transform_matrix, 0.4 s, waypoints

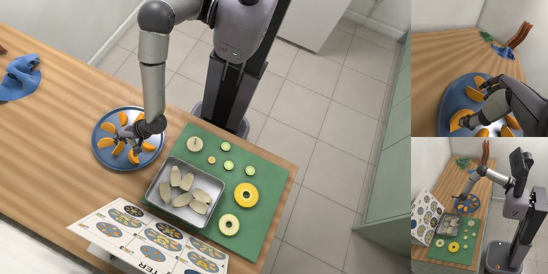R 539 -181 75, 35 3 -94, -7 -100 -5, 47, tips 13 -2 104, 13 80 105, 5 37 62, -9 33 56. Base. Camera 800 160 1016, -42 -11 -90, -44 89 10
matrix: 0.936 -0.065 0.346 0.539 -0.079 -0.997 0.025 -0.181 0.343 -0.051 -0.938 0.075; gripper: 0.047; thumb: 0.013 -0.002 0.104; index: 0.013 0.080 0.105; middle: 0.005 0.037 0.062; ring: -0.009 0.033 0.056
base: 0.000 0.000 0.000

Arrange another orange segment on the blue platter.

matrix: 0.755 0.578 0.309 0.538 0.483 -0.809 0.334 -0.199 0.444 -0.103 -0.890 0.074; index: 0.013 0.079 0.105
